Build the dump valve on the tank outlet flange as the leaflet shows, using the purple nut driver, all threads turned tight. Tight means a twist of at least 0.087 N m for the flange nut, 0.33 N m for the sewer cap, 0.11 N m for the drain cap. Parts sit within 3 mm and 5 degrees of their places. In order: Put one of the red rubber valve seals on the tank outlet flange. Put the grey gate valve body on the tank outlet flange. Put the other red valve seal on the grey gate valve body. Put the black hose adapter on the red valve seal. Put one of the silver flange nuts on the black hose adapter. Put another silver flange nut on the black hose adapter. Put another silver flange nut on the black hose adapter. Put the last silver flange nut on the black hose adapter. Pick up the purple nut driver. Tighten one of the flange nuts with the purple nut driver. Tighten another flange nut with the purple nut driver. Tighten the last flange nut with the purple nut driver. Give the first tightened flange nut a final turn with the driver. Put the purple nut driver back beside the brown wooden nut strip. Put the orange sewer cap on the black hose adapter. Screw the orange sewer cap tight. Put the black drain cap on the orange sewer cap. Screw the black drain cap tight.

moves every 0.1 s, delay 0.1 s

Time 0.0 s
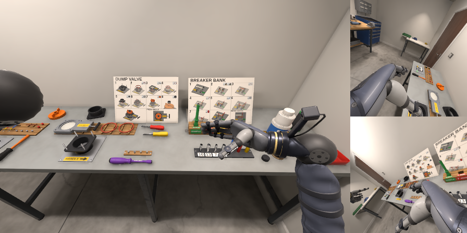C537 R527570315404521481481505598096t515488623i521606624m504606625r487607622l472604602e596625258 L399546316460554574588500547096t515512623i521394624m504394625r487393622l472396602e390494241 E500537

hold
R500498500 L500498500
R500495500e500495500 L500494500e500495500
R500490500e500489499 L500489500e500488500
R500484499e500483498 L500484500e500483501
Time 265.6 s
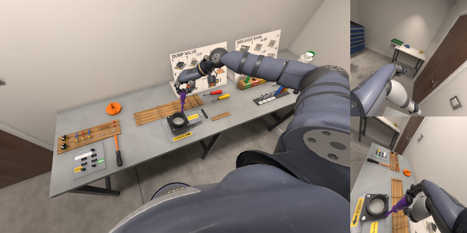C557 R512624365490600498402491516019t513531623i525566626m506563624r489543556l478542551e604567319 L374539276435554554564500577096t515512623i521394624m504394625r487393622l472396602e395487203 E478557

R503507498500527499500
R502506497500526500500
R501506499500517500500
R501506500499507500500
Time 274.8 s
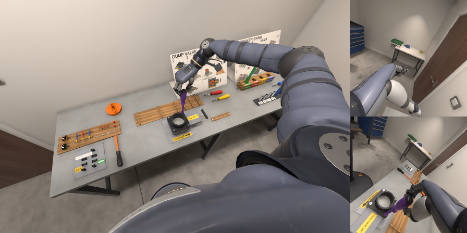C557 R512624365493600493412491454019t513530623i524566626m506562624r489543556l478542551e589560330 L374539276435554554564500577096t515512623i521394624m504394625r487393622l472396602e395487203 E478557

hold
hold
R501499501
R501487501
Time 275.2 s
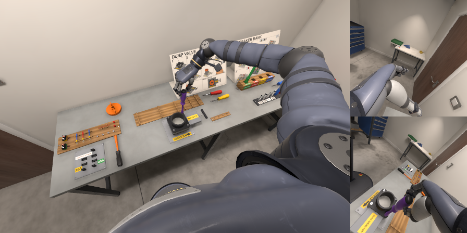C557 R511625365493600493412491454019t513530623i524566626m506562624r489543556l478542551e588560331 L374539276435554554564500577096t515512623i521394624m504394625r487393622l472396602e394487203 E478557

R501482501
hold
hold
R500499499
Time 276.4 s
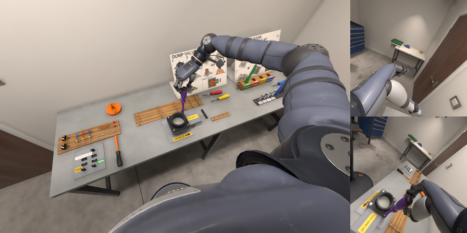C557 R512620365493600493412491454019t513530624i524566626m506562625r489543556l478542551e590558330 L374539276435554554564500577096t515512623i521394624m504394625r487393622l472396602e394487203 E478557

R500506501t503524491m500492496
R500507500
R500508499
R500508499
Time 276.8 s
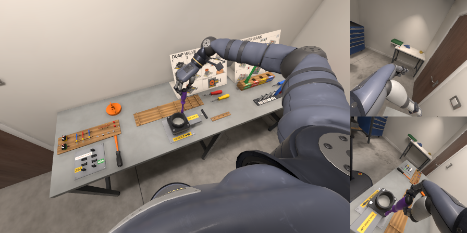C557 R512624366493600494412491454019t512530623i524566626m506562624r489543556l478542551e590560330 L374539276435554554564500577096t515512623i521394624m504394625r487393622l472396602e394487203 E478557

R500507500
Rt504525491m499490497
R501506500
hold
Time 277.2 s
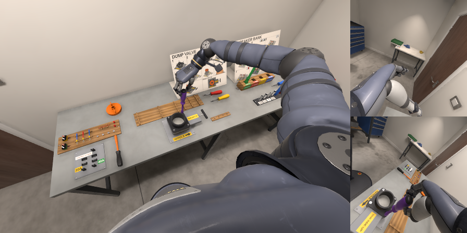C557 R512625366492600494412491454019t512531623i524566626m505562625r489543556l478542551e590561330 L374539276435554554564500577096t515512623i521394624m504394625r487393622l472396602e394487203 E478557

hold
R502507500
R502507500500502499500
R503507499500512499500e512497494
R503508499500522500500e520496489
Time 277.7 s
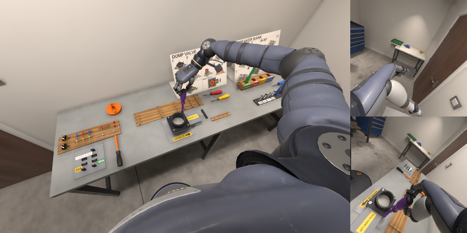C557 R512625366492600495410491457018t511531623i524566626m505562625r489543556l478542551e590561330 L374539276435554554564500577096t515512623i521394624m504394625r487393622l472396602e394487203 E478557

R503508499499527500500t506524491e522496487
R504508499499527499500e519496488
R503507499500517499500e512498492
Re505498497
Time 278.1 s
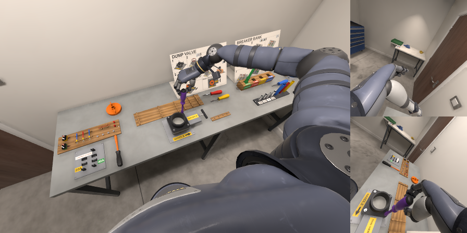C557 R512625366491600497401491488018t511531623i524566626m505563625r489543556l478542551e598558325 L374539276435554554564500577096t515512623i521394624m504394625r487393622l472396602e394487203 E478557

hold
R501507501499501499500
R502507500
hold
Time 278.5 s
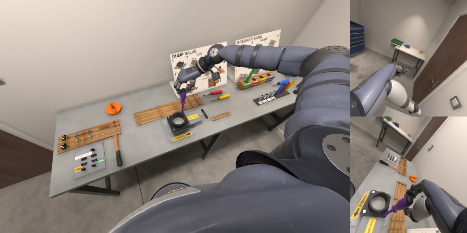C557 R512624366491600498401490494018t511531623i524566626m505563625r489543556l478542551e600557324 L374539276435554554564500577096t515512623i521394624m504394625r487393622l472396602e394487203 E478557

R503507499499502499500t507524492
R503507500499511499500
R503507500500522499500
R503507499500528499500
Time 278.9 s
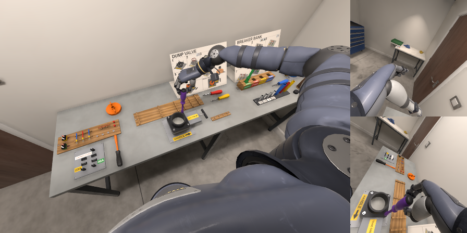C557 R512624366491600499401491505018t511531623i524566626m505562625r489543556l478542551e600556324 L374539276435554554564500577096t515512623i521394624m504394625r487393622l472396602e394487203 E478557

R503506498499527500500
R502506498499517500500
hold
Rt506523491m501492496
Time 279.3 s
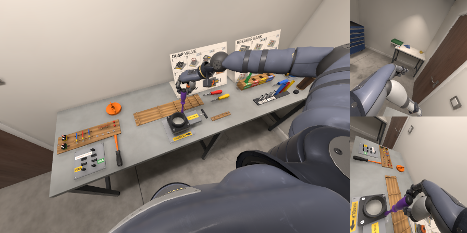C557 R512624366490600502407490535019t513530624i524566626m505562625r489543556l478542551e605553321 L374538276435554554564500577096t515512623i521394624m504394625r487393622l472396602e394487203 E478557

hold
R501506499500502499500
R501506499500510499500t504524491
R502503498499519500500t503525491i497483495
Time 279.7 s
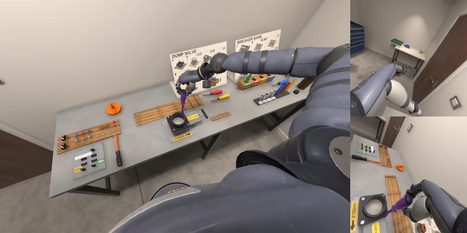C557 R513625365491600502407491536019t514530623i524566626m506562624r489543556l478542551e605553320 L374539276435554554564500577096t515512623i521394624m504394625r487393622l472396602e394487202 E478557

R502503497499525500500e505509494
R501503498500527500500
R501502500500521500500
R501502501500510500500t509524491m499489496
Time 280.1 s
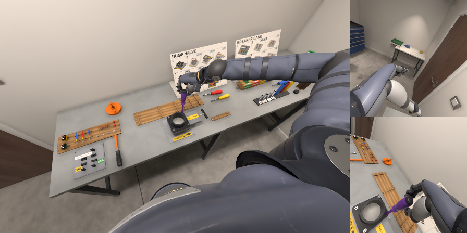C557 R513625365492600504423491563018t510531623i524565626m507563624r489543556l478542551e606555319 L374538276435554554564500577096t515512623i521394624m504394625r487393622l472396602e394487203 E478557

hold
Rt512524492i497486495
R501502500500501499500
R501502499500506499500
R501502499500513500500t513523492m500490496
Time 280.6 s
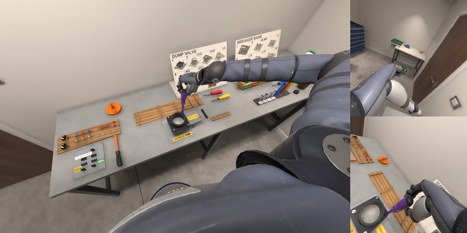C557 R513625365492600505428490569018t508531623i524565625m506563625r489543556l478542551e606556318 L374539276435554554564500577096t515512623i521394624m504394625r487393622l472396602e394487202 E478557

R501502499500512500500
R500502500500506500500i497484495m500495498
hold
hold
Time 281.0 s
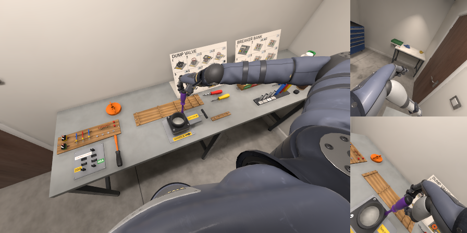C557 R513625365492600506438490578016t510532623i525566625m506560624r489543556l478542551e606557319 L374538276435554554564500577096t515512623i521394624m504394625r487393622l472396602e394487202 E478557

R500500500500500500500t512521493
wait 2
R500500500
hold
R500500500500500500500
hold
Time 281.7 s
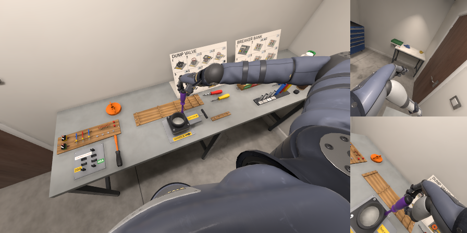C557 R513625365493600506437490577016t511532623i525566626m506560624r489543556l478542551e606557319 L374538276435554554564500577096t515512623i521394624m504394625r487393622l472396602e394487202 E478557

Rt513521492i496482494
hold
Rt508513496i497489497m500498499
Rt501502500i500498500m500499500
Rt500499500i500501500m500501500
Rt500498500i500502500m500503500
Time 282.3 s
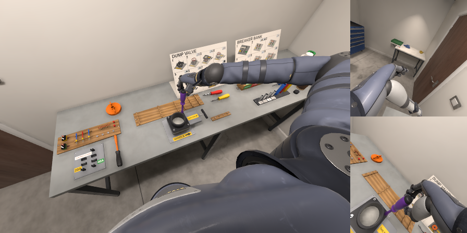C557 R513625365492600506437490577017t511532623i525567626m506560624r489543556l478542551e606557319 L374538276435554554564500577096t515512623i521394624m504394625r487393622l472396602e394487202 E478557

Rt500497500i500503500m500504500
Rt501494500i500506499m500508500r500499501l500499501
Rt503485501i499512499m500515501r500498504l500500503
Rt504487501i499509499m500514501l501499503
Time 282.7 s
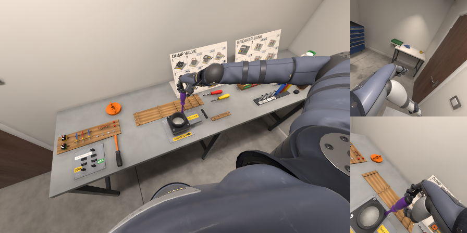C557 R513625365492600506437490577025t510528623i525571626m506565624r489542557l478541551e606557319 L374539276435554554564500577096t515512623i521394624m504394625r487393622l472396602e394487202 E478557

Ri499504500r501498504l502497504
Rr500499505l501498504
hold
Rr500501503l500500502
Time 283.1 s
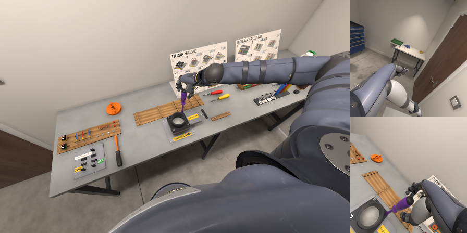C557 R513625365492600506437490577049t514515624i524579625m506579625r490540562l479539556e606557319 L374539276435554554564500577096t515512623i521394624m504394625r487393622l472396602e394487202 E478557

Rr500500502l500500502
Rt501500500
Rr500500501
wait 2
R500492499499501500500t500497500i500503500m500503500
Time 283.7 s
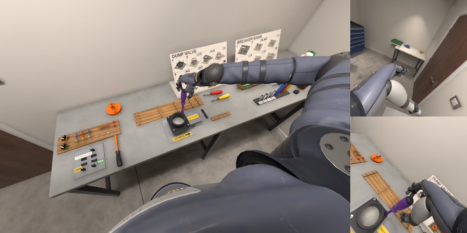C557 R513625365492600506437490577049t515514624i524579625m506579625r490540566l478539559e606557319 L374539276435554554564500577096t515512623i521394624m504394625r487393622l472396602e394487202 E478557

R501484499499499499500
R501484500500488498500i500502500
R500489500500476497500
R500493500500470496500
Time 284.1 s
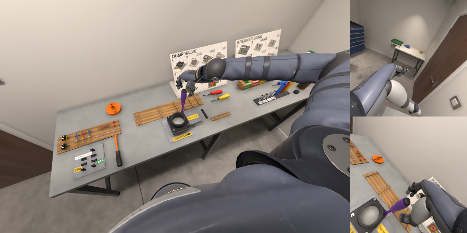C557 R513620364494600505432492573054t515512624i524582625m506581625r490540566l478539559e607555318 L374539276435554554564500577096t515512623i521394624m504394625r487393622l472396602e394487202 E478557

R499494501500469496500
R499495501500468497500
R499495501499468497500
R499494500499469498500
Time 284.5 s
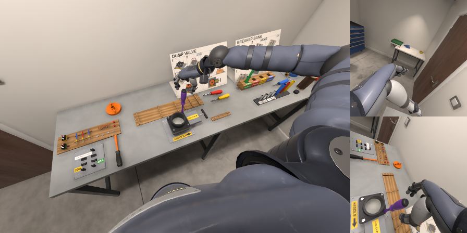C557 R513618365498600503407497537055t515512624i524582625m506582625r490540566l478539559e605552319 L374539276435554554564500577096t515512623i521394624m504394625r487393622l472396602e394487202 E478557

R498494499499470498500
R499496498499476498500
R498497498499483499500
R498499499499488499500e492498506
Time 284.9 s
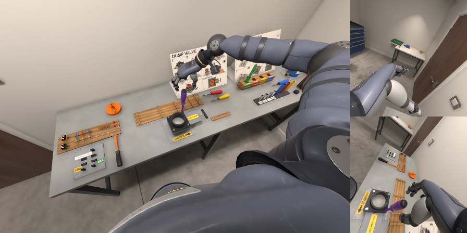C557 R513615364500600501400500496055t515512624i524582625m506582625r490540566l478539559e600553323 L374539276435554554564500577096t515512623i521394624m504394625r487393622l472396602e394487202 E478557

R498501499499492499500
R499507499
R500514499500499500500
R501519500
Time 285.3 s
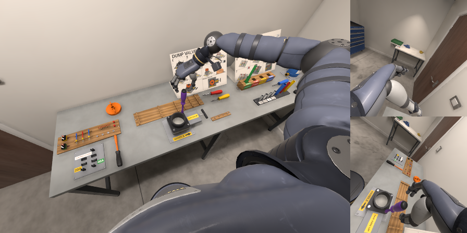C557 R512616364501600500401501483055t515512624i524582625m506582625r490540566l478539559e598553326 L374539276435554554564500577096t515512623i521394624m504394625r487393622l472396602e394487202 E478557

R501521500
R500519500
R500516500
R499509500
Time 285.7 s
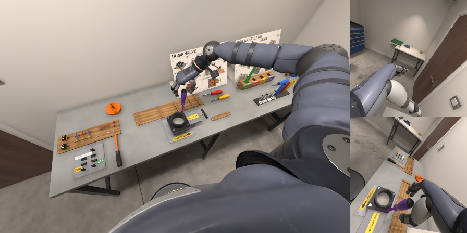C557 R512624364501600500401501483055t515512624i524582625m506582625r490540566l478539559e597557326 L374538276435554554564500577096t515512623i521394624m504394625r487393622l472396602e394487202 E478557

R500503500
R500500500
hold
Rt500505500i500496500m500497500
Rt500506500i500495500m500496500
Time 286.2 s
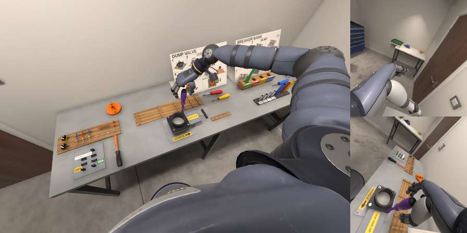C557 R512627364501600500401501483055t515512624i524582625m506582625r490540566l478539559e596558326 L374539276435554554564500577096t515512623i521394624m504394625r487393622l472396602e394487202 E478557

Ri500495500m500496500
Rt500504500i500495500m500496500
Rt500504500i500495500m500496500
Ri500495500m500496500
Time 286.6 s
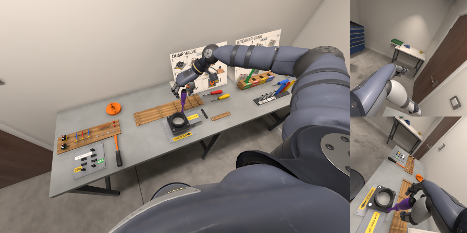C557 R512627364501600500401501483043t515518624i524576625m506577625r490540566l478539559e596558326 L374539276435554554564500577096t515512623i521394624m504394625r487393622l472396602e394487202 E478557

Rt500503500i500495500m500496500
Rt500503500i500495500m500496500
Rt500504500i500495500m500496500
Rt500504500i500495500m500496500
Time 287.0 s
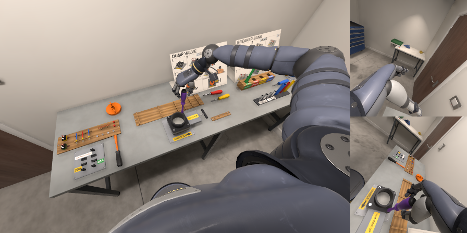C557 R512627364501600500401501483034t515522624i524569625m506571625r490540566l478539559e596558326 L374539276435554554564500577096t515512623i521394624m504394625r487393622l472396602e394487202 E478557

Rt500504500i500495500m500496500
Rt500504500i500495500m500496501
Rt500499500i500499500m500496501
Rt500501500i499498500m501500500
